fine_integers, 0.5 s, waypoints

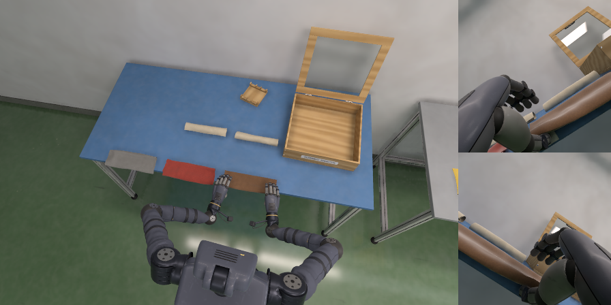R 569 -108 872, 85 16 -50, 49 9 87, 50, tips 15 15 124, 21 79 125, 4 79 125, -12 79 122, -28 82 109. L 571 106 874, 85 -16 -50, -49 10 -87, 50, tips 15 -14 125, 21 -79 125, 4 -80 125, -12 -80 121, -27 -82 109. Base. Camera 4 -65 2341, 45 12 -88, 20 -98 -4
56873,-10813,87205,14531,17544,10094,4958,1474,1474,12411,2077,7934,12519,409,7928,12528,-1250,7948,12197,-2760,8217,10912,57088,10645,87434,-14490,17559,-10130,5036,1508,-1414,12451,2080,-7934,12548,393,-7965,12503,-1217,-7974,12141,-2729,-8179,10900,0,0,0

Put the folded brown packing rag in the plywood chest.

57194,-10859,87702,14535,17556,10076,4975,1481,1456,12410,2074,7937,12516,413,7974,12520,-1246,7954,12195,-2762,8231,10911,57460,10601,87918,-14499,17557,-10138,5058,1520,-1392,12444,2076,-7966,12543,397,-7967,12499,-1213,-7982,12141,-2725,-8193,10898,-11,0,1
